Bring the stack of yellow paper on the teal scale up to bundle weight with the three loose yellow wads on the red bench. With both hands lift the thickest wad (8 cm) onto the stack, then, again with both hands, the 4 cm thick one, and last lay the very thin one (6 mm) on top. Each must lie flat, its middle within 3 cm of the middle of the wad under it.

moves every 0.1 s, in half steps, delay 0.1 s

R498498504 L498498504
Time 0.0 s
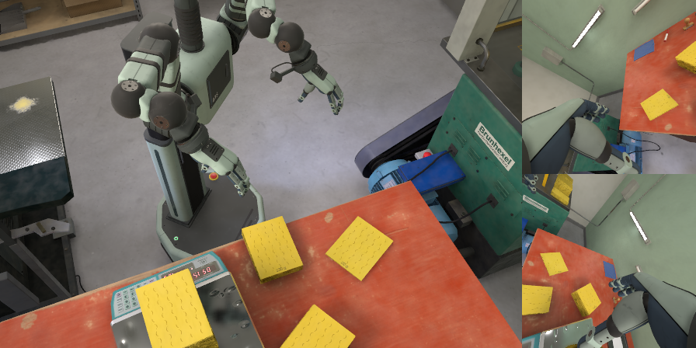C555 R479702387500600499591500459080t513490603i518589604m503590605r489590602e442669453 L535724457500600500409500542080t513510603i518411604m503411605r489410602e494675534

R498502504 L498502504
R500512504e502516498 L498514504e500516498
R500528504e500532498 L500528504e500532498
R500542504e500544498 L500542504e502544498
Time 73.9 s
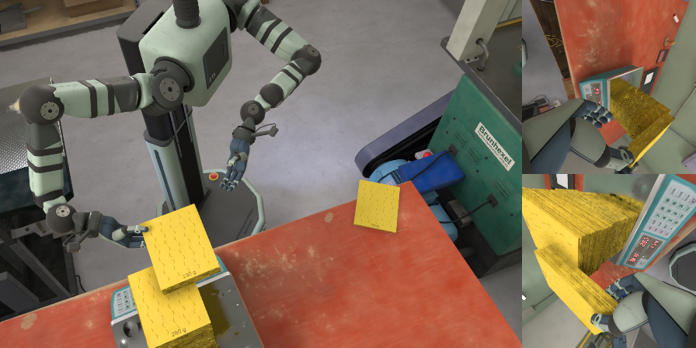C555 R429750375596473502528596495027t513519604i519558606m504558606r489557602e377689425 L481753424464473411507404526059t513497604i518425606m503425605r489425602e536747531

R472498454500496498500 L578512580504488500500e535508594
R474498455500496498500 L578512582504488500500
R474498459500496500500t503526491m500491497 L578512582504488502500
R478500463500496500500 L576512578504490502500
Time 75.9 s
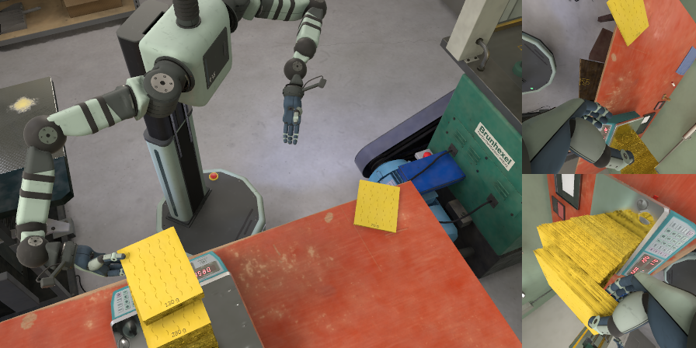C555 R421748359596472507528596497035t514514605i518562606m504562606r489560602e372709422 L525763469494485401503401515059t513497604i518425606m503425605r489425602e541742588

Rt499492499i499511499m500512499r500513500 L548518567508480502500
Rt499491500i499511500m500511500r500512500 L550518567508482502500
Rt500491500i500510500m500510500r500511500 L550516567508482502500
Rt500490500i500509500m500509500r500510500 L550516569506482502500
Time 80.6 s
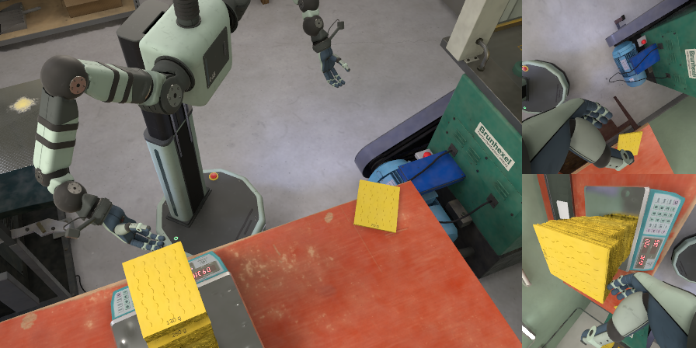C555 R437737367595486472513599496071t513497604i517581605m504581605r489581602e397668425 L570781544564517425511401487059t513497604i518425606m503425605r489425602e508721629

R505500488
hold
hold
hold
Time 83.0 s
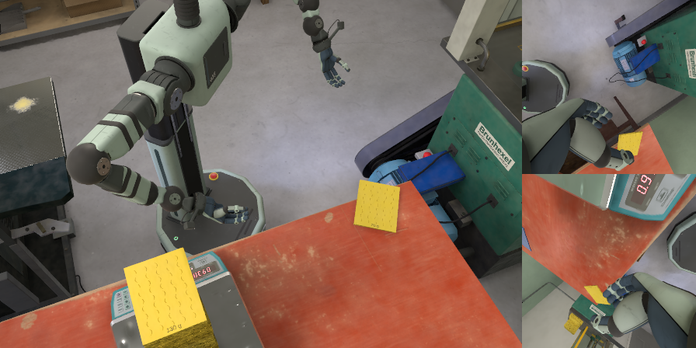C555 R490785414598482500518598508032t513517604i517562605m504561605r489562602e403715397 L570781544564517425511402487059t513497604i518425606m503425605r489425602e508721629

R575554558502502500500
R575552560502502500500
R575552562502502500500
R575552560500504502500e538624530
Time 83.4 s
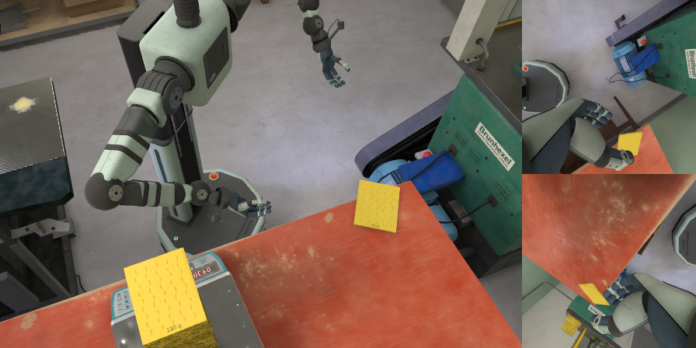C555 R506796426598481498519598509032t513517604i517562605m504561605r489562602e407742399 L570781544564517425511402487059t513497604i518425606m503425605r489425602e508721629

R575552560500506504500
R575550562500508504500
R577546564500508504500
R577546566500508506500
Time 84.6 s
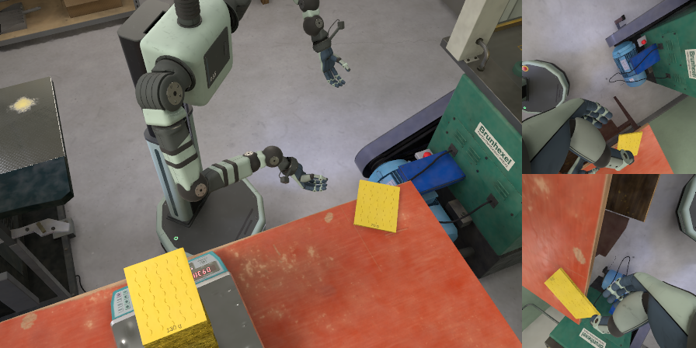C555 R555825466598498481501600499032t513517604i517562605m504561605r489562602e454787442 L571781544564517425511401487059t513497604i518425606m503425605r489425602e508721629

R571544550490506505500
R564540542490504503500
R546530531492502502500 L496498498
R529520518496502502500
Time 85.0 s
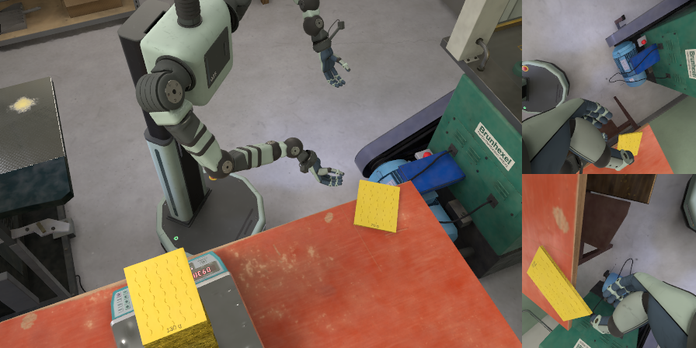C555 R570834476597500477498600491032t513517604i517562605m504561605r489562602e469783460 L571781544564517425511401487059t513497604i518425606m503425605r489425602e508721629

R512508507
hold
hold
hold
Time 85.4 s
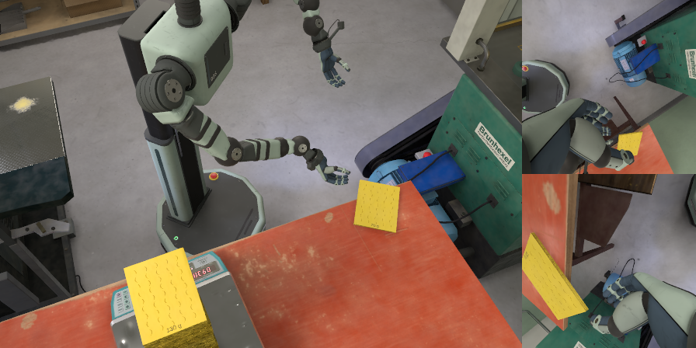C555 R573836478597500477497599490032t513517604i517562605m504561605r489562602e472782463 L570781544564517425511401487059t513497604i518425606m503425605r489425602e508721629

R498500498
hold
R500498496
R504498492
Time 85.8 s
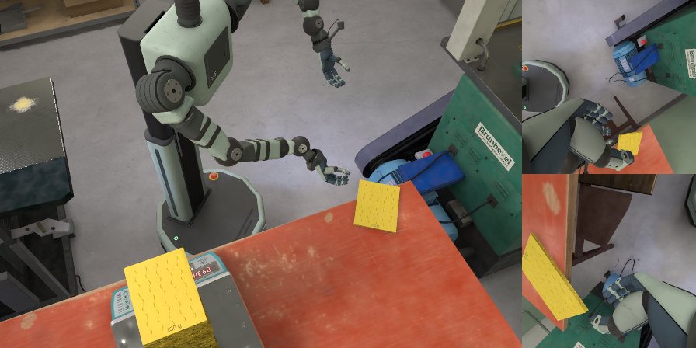C555 R573836478597501477497599490032t513517604i517562605m504561605r489562602e472782463 L571781544564517425511401487059t513497604i518425606m503425605r489425602e508721629

R515498483
R523498477
R527498473
R529498474
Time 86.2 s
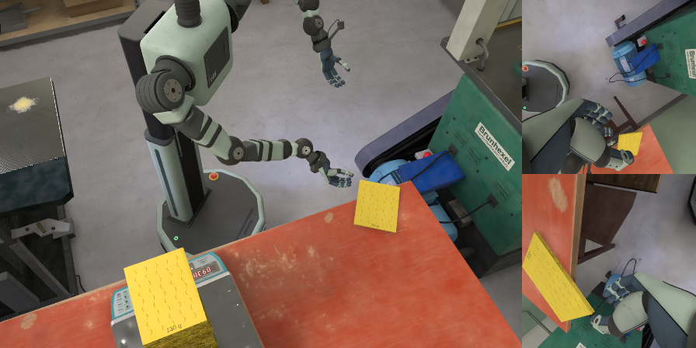C555 R577836474597500477497599490032t513517604i517562605m504561605r489562602e475780464 L570781544564517425511401487059t513497604i518425606m503425605r489425602e508721629

R527496473
R521496477
R517498481
R511498487
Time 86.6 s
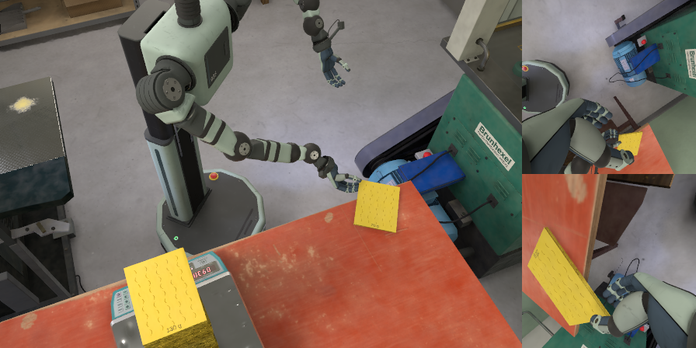C555 R583836469597500477497599490032t513517604i517562605m504561605r489562602e480776466 L571781544564517425511401487059t513497604i518425606m503425605r489425602e508721629

R504498492
hold
hold
hold
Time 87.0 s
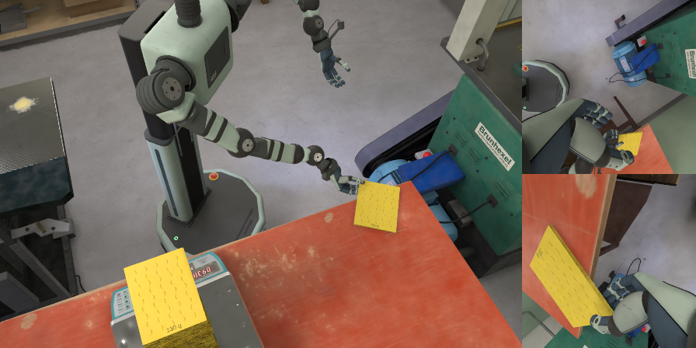C555 R584836468597501477497599490032t513517604i517562605m504561605r489562602e481775466 L570781544564517425511401487059t513497604i518425606m503425605r489425602e508721629

hold
hold
R494496496
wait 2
R496496500500500498500
hold
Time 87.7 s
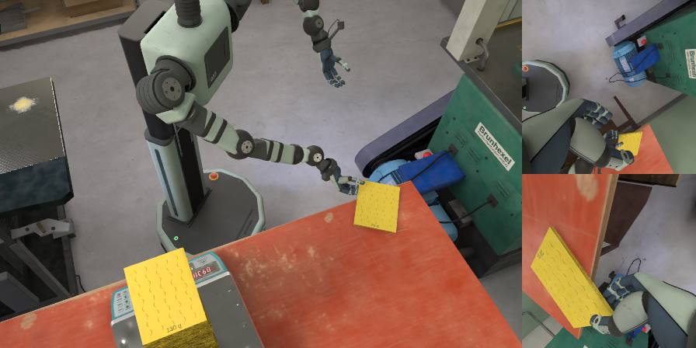C555 R584836467597501477497599490032t513517604i517562605m504561605r489562602e480776465 L570781544564517425511401487059t513497604i518425606m503425605r489425602e508721629

Rt500501500m500499500r500498500
Rt500505500i500496500m500495500r500495500
Rr500495500
Rt500505500i500496500m500495500r500494500
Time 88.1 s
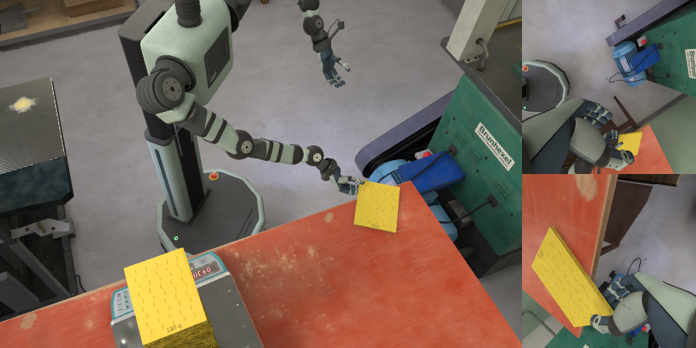C555 R584836468597500477498599490027t513519604i517560605m504559605r489559602e480776465 L570781544564517425511401487059t513497604i518425606m503425605r489425602e508721629

Rt500504500i500496500m500495500r500494500
Rt500504500i500496500m500495500r500494500
Ri500496500m500495500r500494500
Rt500504500i500496500m500495500r500494500
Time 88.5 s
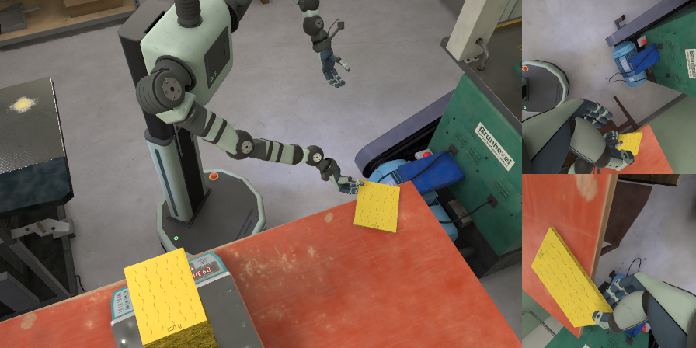C555 R584836468597500477498599490017t513524604i517555605m504553605r489552602e480776465 L570781544564517425511401487059t513497604i518425606m503425605r489425602e508721629

Rt500504500i500496500m500495500r500494500
Rt500504500i500496500m500495500r500494500
Rt499504500i500496500m500495500r500495500
Rt499504500i500496500m500495500
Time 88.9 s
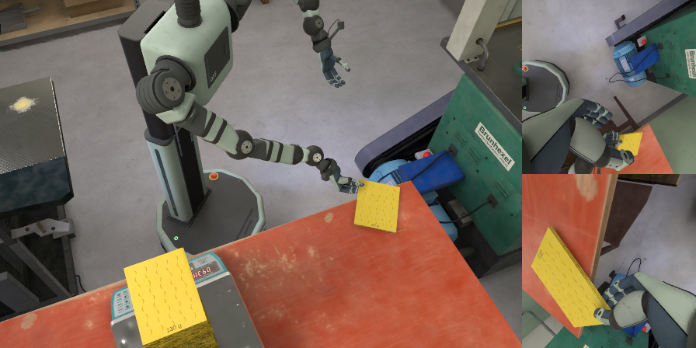C555 R584836468597500477498599490007t513529604i517550605m504547605r489544603e480776465 L570781544564517425511401487059t513497604i518425606m503425605r489425602e508721629

Rt500505500i500496500m500496500
Rt500499500i500496500m500499499
Rt500500499i500495500
Rt501509497i500497499m500496498r500497499
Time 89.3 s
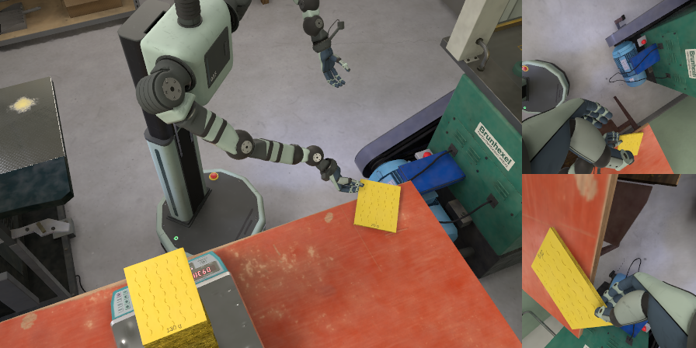C555 R584836468597500477498599490004t513529605i518546606m504544606r489543603e480776465 L570781544564517425511401487059t513497604i518425606m503425605r489425602e508721629

Rt503528488i499489494m500491496
Rt506540477i499481489m501488494
Rt506542472i499477487m501486492r502493496
R498494500r502492496
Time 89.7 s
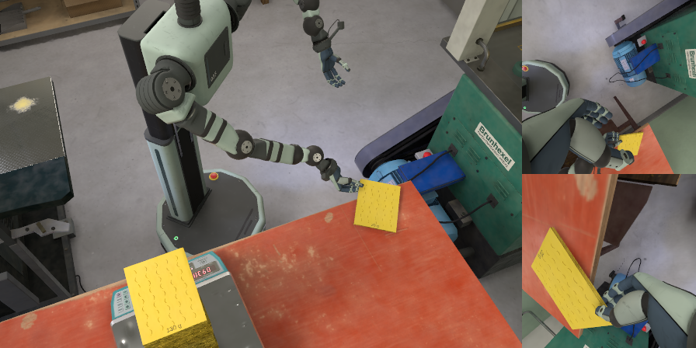C555 R584836468597500477498599490000t513532604i517545605m501543605r489542603e480776465 L570781544564517425511401487059t513497604i518425606m503425605r489425602e508721629

R498490500
R498482498
R496478498t505540473i499477487
R496474498e491506487
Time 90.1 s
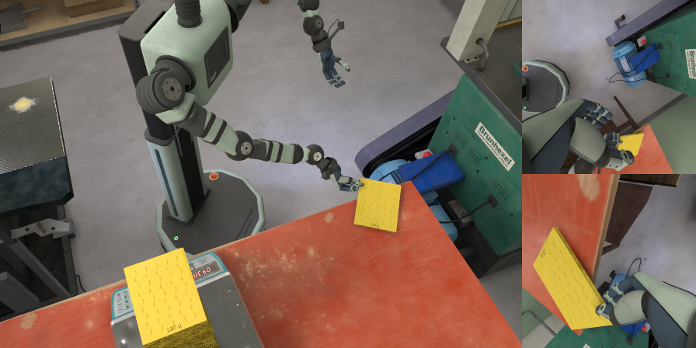C555 R584833468597500477498599490000t514533604i517545605m504543605r489541602e479777462 L571781544564517425511401487059t513497604i518425606m503425605r489425602e508721629

R496474500
R496478500
R498484500
R498490498
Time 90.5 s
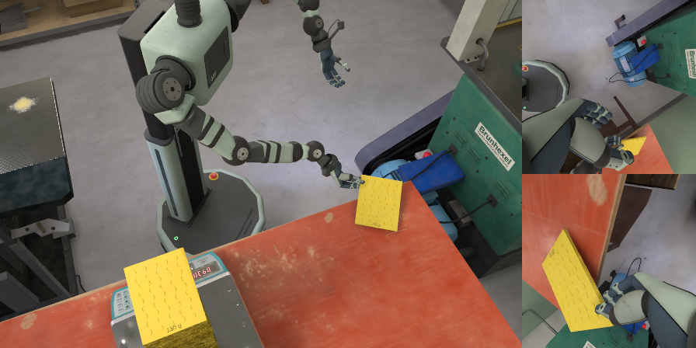C555 R584829468597500477498599490000t515533604i517546605m504542605r490538601e477778460 L570781544564517425511401487059t513497604i518425606m503425605r489425602e508721629

Rt503539473i498476485r501497499
hold
hold
R492488492498498500500
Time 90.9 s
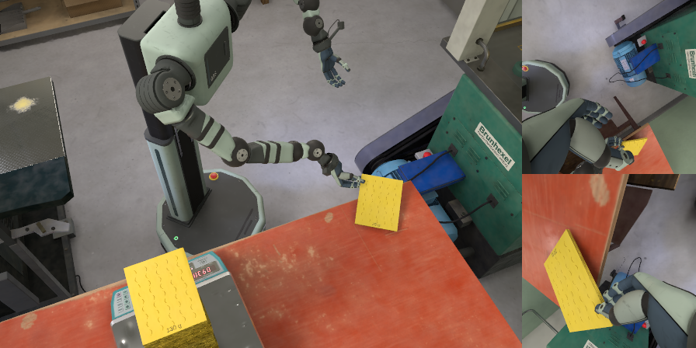C555 R584828467597500477498599490000t516533604i518546605m504542605r490538602e477778460 L571781544564517425511401487059t513497604i518425606m503425605r489425602e508721629

R489476479494496502500
R482460459488494503500t501539474m500487492
R475446443486490503500
R466438430484488503500
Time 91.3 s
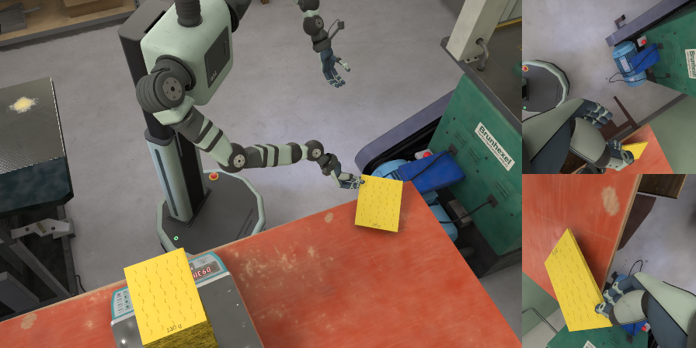C555 R581823462598500480496599484000t516533604i518546605m504542605r490538602e473779448 L571781544564517425511401487059t513497604i518425606m503425605r489425602e508721629

R460434422484486503500
R456436422486484503500
R452436421488484503500e438490421
R448438421490484503500e434490430
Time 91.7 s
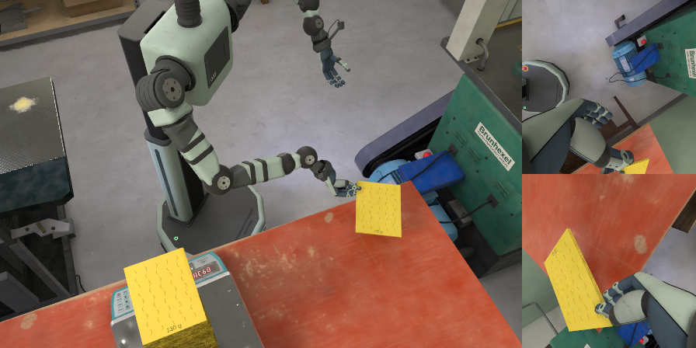C555 R573809446600501490496596473000t516533604i518546605m504542605r490538602e461777429 L570781544564517425511401487059t513497604i518425606m503425605r489425602e508721629

R446438421492484502500e434476426
R444438423496486500500t500539474e441452415
R442438427500486500500e449430409
R438438427500486500500e447414409
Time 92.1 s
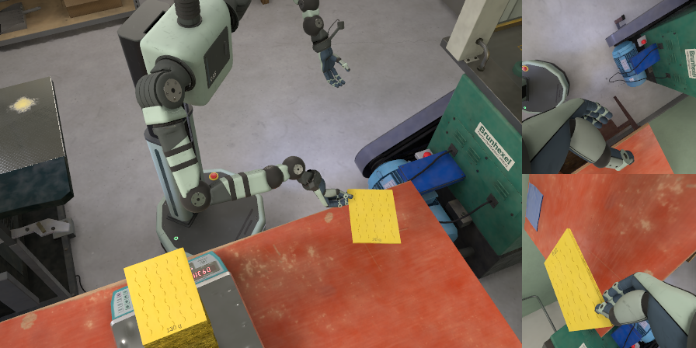C555 R562797431600502501498595468000t515533604i518546605m504542605r490538602e448768412 L570781544564517425511401487059t513497604i518425606m503425605r489425602e508721629

R436438428500486500500e444402417
R434438432502486500500e442394429
R432436432502488500500e435398444
R431438436502488500500t499539474m500486491
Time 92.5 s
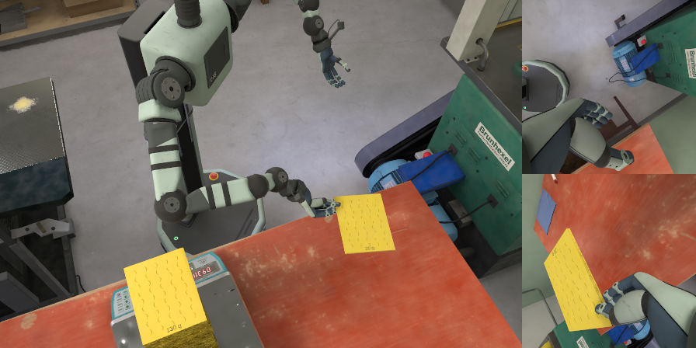C555 R549784416599503511501595468000t515533604i518546605m504542605r490538602e434747396 L570781544564517425511401487059t513497604i518425606m503425605r489425602e508721629

R431438440500488500500
R431436442500488500500
R427434444500488500500
R425434446500490500500
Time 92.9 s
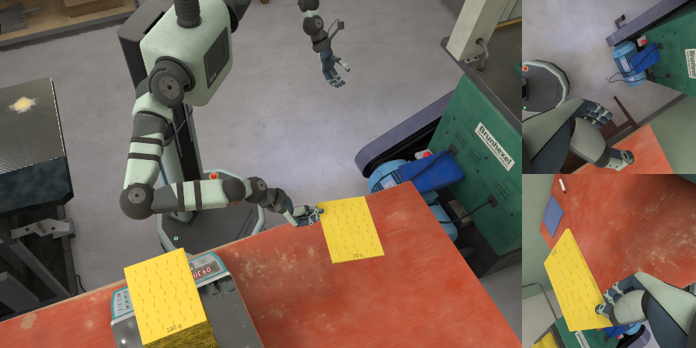C555 R535771404598503519503595468000t515533604i518546605m504542605r490538602e418731393 L570781544564517425511401487059t513497604i518425606m503425605r489425602e508721629

R423436448500490500500
R424438454500490498500
R422436454500492498500
R418436456500492500500
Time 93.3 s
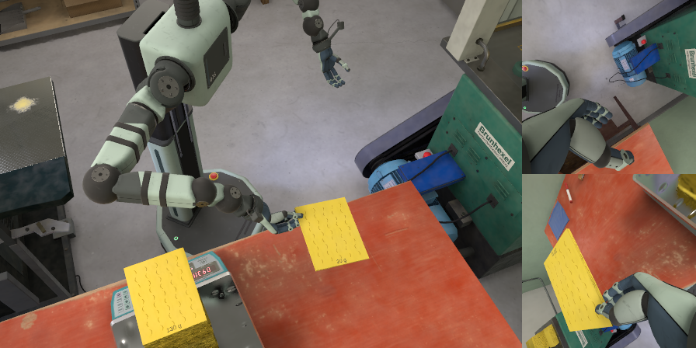C555 R519758394597503526506595469000t515533604i518546605m504542605r490538602e401715398 L570781543564517425511401487059t513497604i518425606m503425605r489425602e508721629

R418438458500492500500
R416438459500492500500
R416440461500494498500t498539474
R414442463500494498500
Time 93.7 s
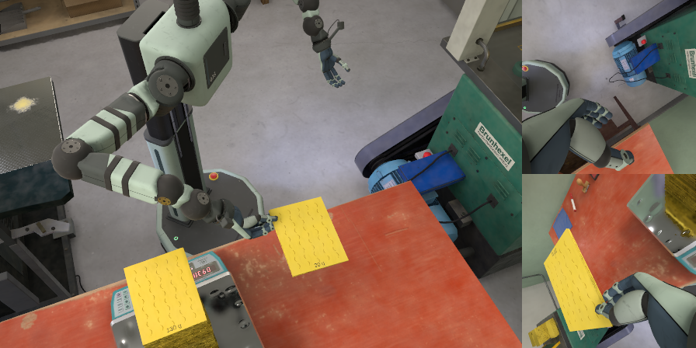C555 R502746385595503531507595469000t515533604i518546605m504542605r490538602e389705407 L570781543564517425511401487059t513497604i518425606m503425605r489425602e508721629

R412444467500494500500
R410446469
R406446469500496500500e463466548
R403452473e471466547
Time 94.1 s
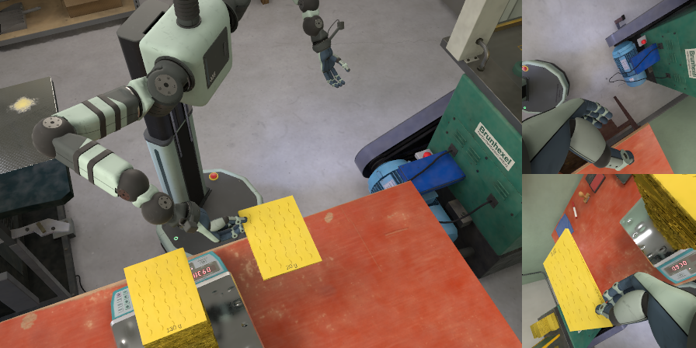C555 R483734377594503534508595469000t514533604i518546605m504542605r490538602e380698417 L570781543564517425511401487059t513497604i518425606m503425605r489425602e508721628

R403456473
R401462475498498500500
R399468477
R393474476
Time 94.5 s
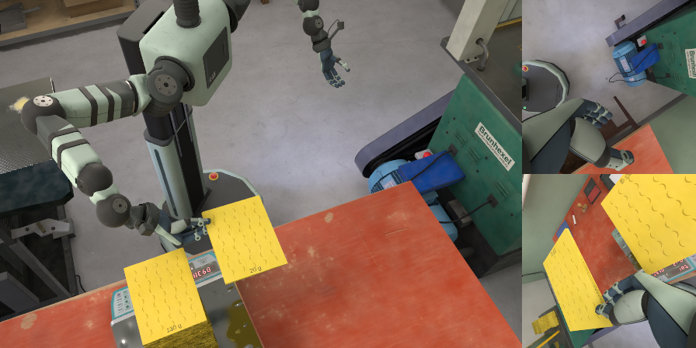C555 R463726371594503535508595469000t514533604i518546605m504542605r490538602e375692425 L570781543564517425511401487059t513497604i518425606m503425605r489425602e508721628

R395482478
R397492478
R401502479
R409512479
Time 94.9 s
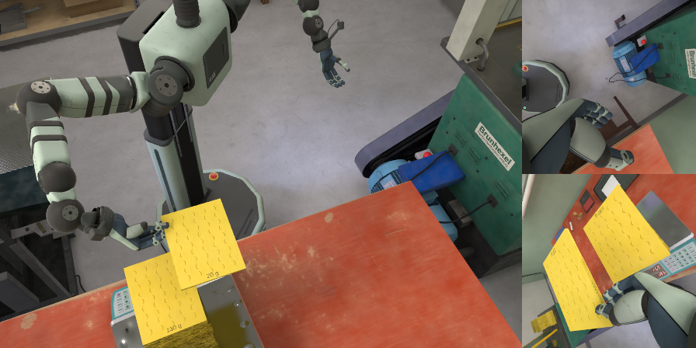C555 R441723366594503535509595469000t514533604i518546605m504542605r490538602e375688430 L570781544564517425511401487059t513497604i518425606m503425605r489425602e508721628

R419522480
R431528480
R441532483t497539474m501485490
R455534486
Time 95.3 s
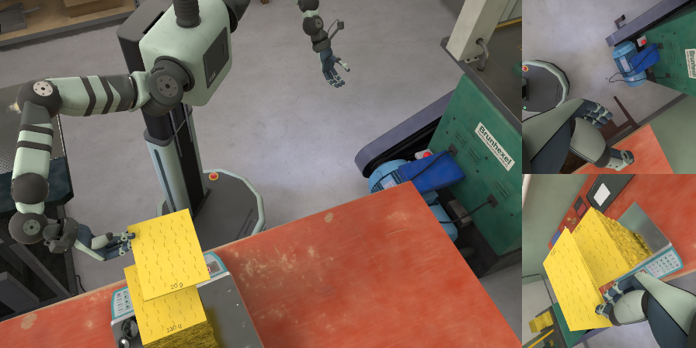C555 R425728362594503535509595469000t514533604i518546605m504542605r490538602e376688427 L570781543564517425511401487059t513497604i518425606m503425605r489425602e508721628

R468538490
R482542495
R492542500
R498536500
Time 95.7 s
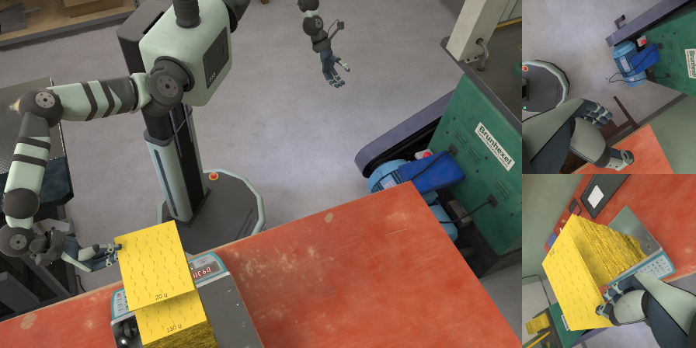C555 R419737360594503535509595469000t513533604i518546605m503542605r490539602e376692424 L570781543564517425511401487059t513497604i518425606m503425605r489425602e508721628

R500528502
R500520502
R500512502
hold
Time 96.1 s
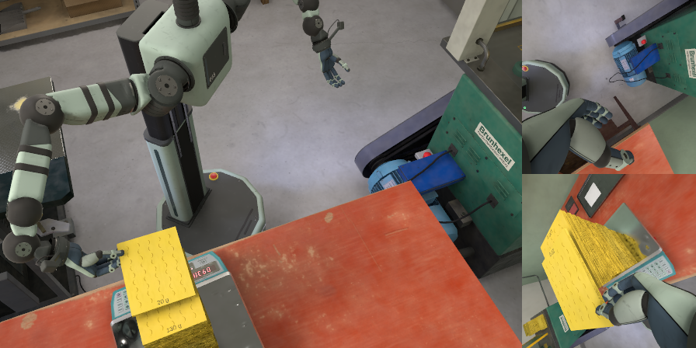C555 R419742360594503535509595469000t513533604i518546605m503542605r490539602e376694424 L570781543564517425511401487059t513497604i518425606m503425605r489425602e508721628

hold
hold
hold
R500500504
R502500506
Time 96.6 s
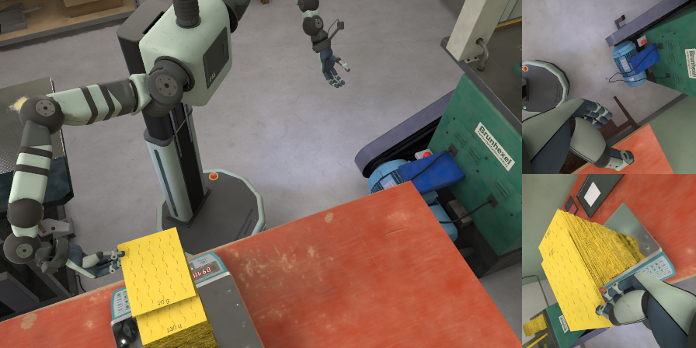C555 R419743360594503535509595469000t513533604i518546605m503542605r490539602e376694424 L570781543564517425511401487059t513497604i518425606m503425605r489425602e508721628

hold
hold
hold
Rt496524488i499486493m501491494r500498499
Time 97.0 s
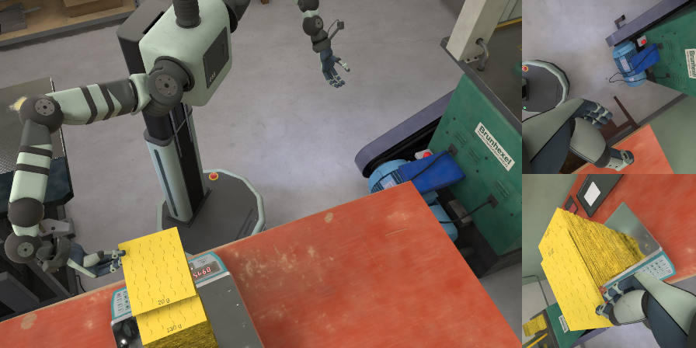C555 R420743360594503535509595469000t513533604i518546605m503542605r490539602e375694424 L570781543564517425511401487059t513497604i518425606m503425605r489425602e508721628

Rt499502499i500499499m500499499r500499500
Rt500499500i499501500m500501500r500501500
hold
Ri499501500m500501500r500501500
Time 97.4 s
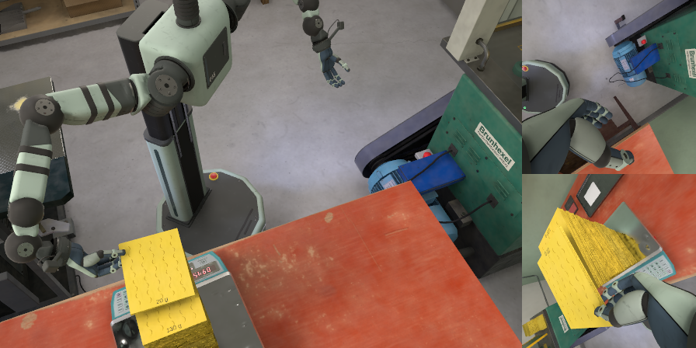C555 R420743360594503535509595469003t514530605i518547605m503543605r489540602e375694424 L570781543564517425511401487059t513497604i518425606m503425605r489425602e508721628

Rt499500500i500501500m500501500r500502500
Rt499497500i500504500m500505500r500505500
Rt499493499i500509500m500510500r500513501
Rt499490499i500513500m500512500r500515501
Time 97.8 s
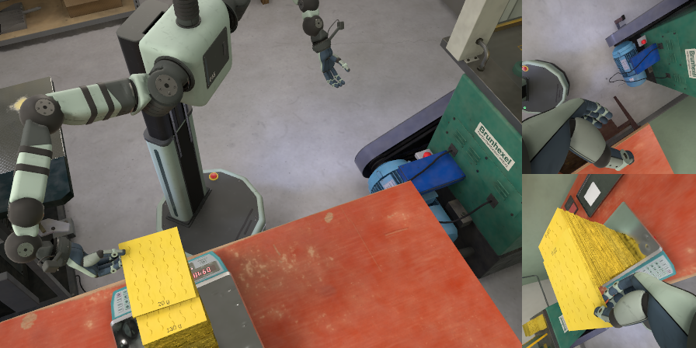C555 R420743360594503535509595469007t514528605i518550605m503547605r489543602e375694424 L570781543564517425511401487059t513497604i518425606m503425605r489425602e508721628

Rt499490500i500512500m500513500r500516500
Ri500507500
Ri500502500r500506499
Ri500499500
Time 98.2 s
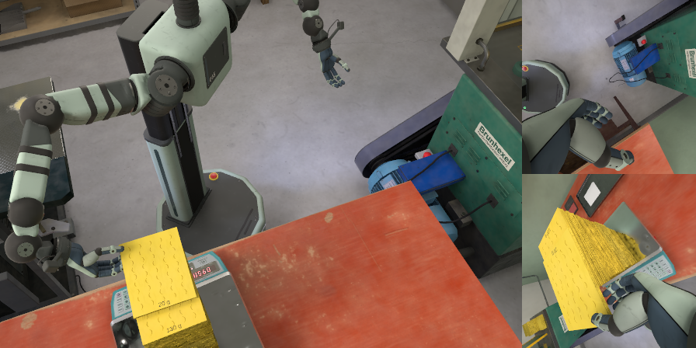C555 R420743360594503535509595469031t513518604i518563605m503561605r489560602e375694424 L570781543564517425511401487059t513497604i518425606m503425605r489425602e508721628

hold
R498498504
R495498510502502500500
R491498520506506498500
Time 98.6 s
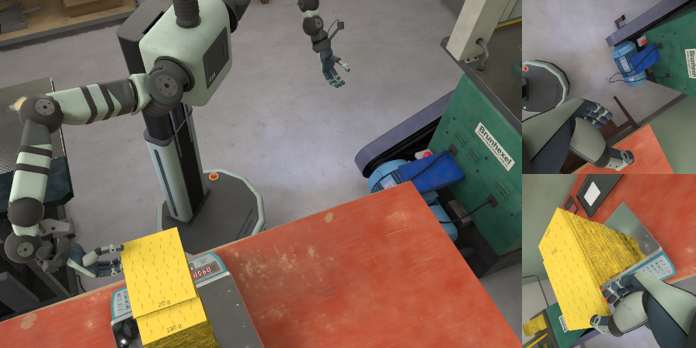C555 R419743361594503535509595470032t512517605i518562605m503561605r489562602e375694425 L570781543564517425511401487059t513497604i518425606m503425605r489425602e508721628

R488498531508510496500
R486496543512514495500
R485498551518520493500
R489496553520524493500
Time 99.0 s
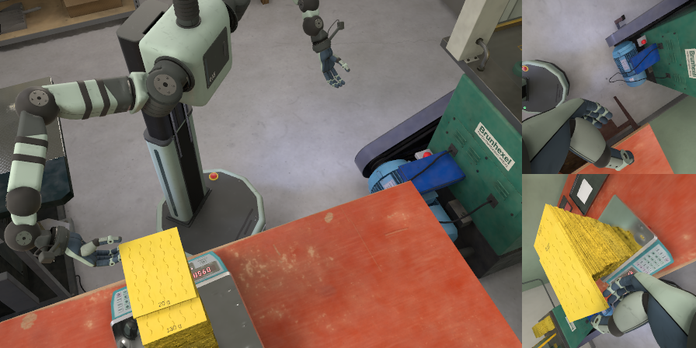C555 R417742368597496525509597478032t512517605i518562605m503561605r489562602e369695434 L570781543564517425511401487059t513497604i518425606m503425605r489425602e508721628

R497494550522526493500
R508492540523526491500e467538560
R514490529518520493500e468572536
R517490521514514495500e477594513
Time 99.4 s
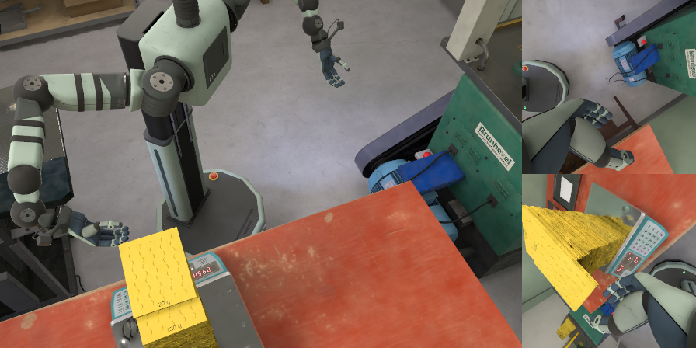C555 R418740376599489506512599490032t512517605i518562605m503561605r489562602e361704446 L570781544564517425511401487059t513497604i518425606m503425605r489425602e508721628

R519490519512510497500e486586505
R525490515512510497500e492566506
R532490510510512499500e496556504
R532490500508508498500
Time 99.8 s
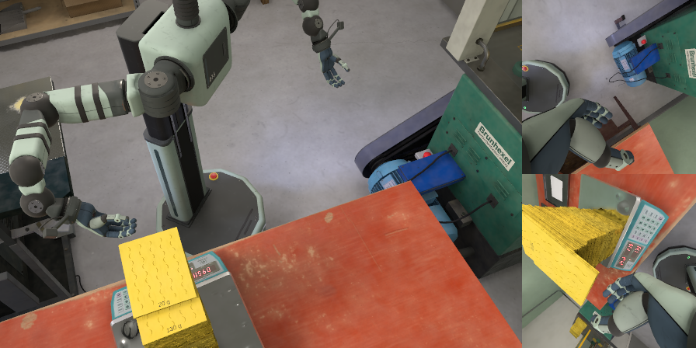C555 R423738379599487497513599497032t512517605i518562605m503561605r489562602e359720448 L570781543564517425511401487059t513497604i518425606m503425605r489425602e508721628

R527494489504504498500
R517498481502502498500
R511500477
R507500476
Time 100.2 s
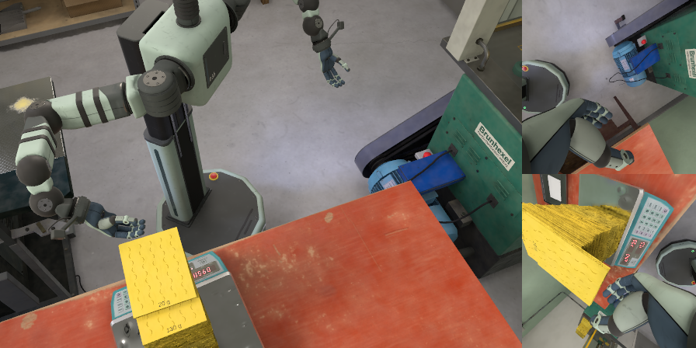C555 R427737375599486494514599499032t512517605i518562605m503561605r489562602e360722444 L570781544564517425511401487059t513497604i518425606m503425605r489425602e508721628

R507500476
R507500478
R507498478
R507498478
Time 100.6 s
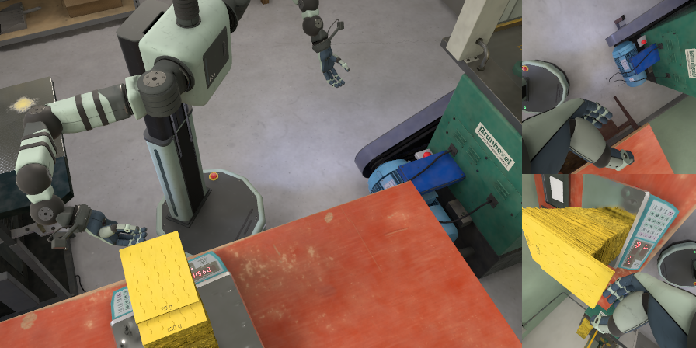C555 R428737370599486494514599499032t512517605i518562605m503561605r489562602e362721439 L570781544564517425511401487059t513497604i518425606m503425605r489425602e508721628

R509498478
R509500478
R507500478
R505500480
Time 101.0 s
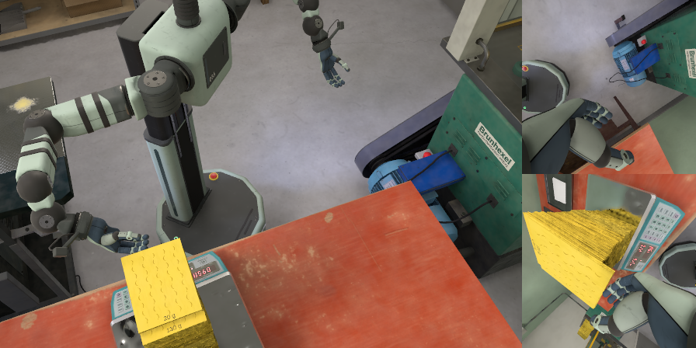C555 R430737365599486494514599499032t512517605i518562605m503561605r489562602e364720435 L570781543564517425511401487059t513497604i518425606m503425605r489425602e508721628

R507498482
R505498486
R503498490
hold
